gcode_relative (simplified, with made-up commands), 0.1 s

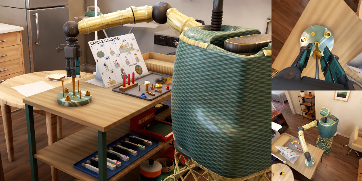R 786 239 160, 0 0 -100, 59 -80 0, 36. Base. Camera -852 1111 708, 74 -59 -33, -62 -79 2

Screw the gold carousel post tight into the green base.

G91 G1 X0.0 Y0.3 Z0.1 A0.0 B0.0 C11.3 S36.1
